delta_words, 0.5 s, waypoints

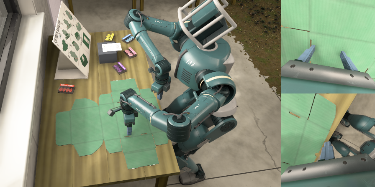R 134 1070 991, 1 100 1, 62 -1 78, 0. L -28 1096 819, -1 100 0, -15 0 99, 83. Base. Camera 1111, 2 73 69, 100 -3 0

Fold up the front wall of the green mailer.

R right 10 down 30 near 5 cw 4 tipright 1 open 1 L right 1 down 17 near 2 tipright 1 open 1 B500500500
